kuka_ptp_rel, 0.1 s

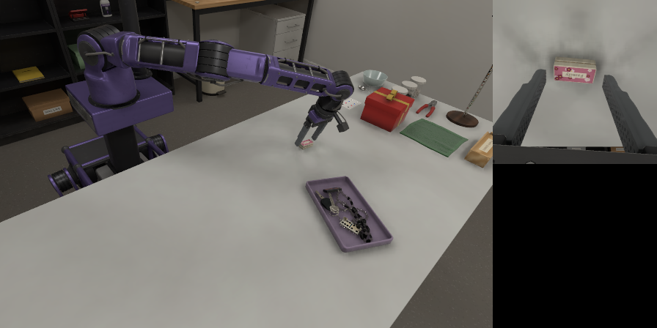R joints -22 82 61 42 -46 84 -114, 470 458 779, -30 5 -95, -16 -99 0, 66. Torso joints 62. Camera 950 -297 1370, -55 54 -64, 66 75 6

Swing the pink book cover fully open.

PTP_REL {A1 -0.14, A2 0.04, A3 -0.14, A4 -0.18, A5 0.10, A6 -0.01, A7 -0.06}
SET_torso({t1 -0.8})
